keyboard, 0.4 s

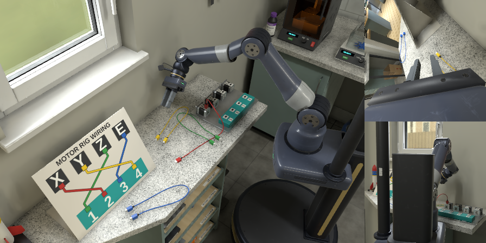R -70 1015 1122, -38 63 -67, -57 41 71, 28. Base. Camera 1180, 0 71 71, 100 0 0

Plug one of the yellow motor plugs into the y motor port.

> a29 f47 s28 i10 q18 j17
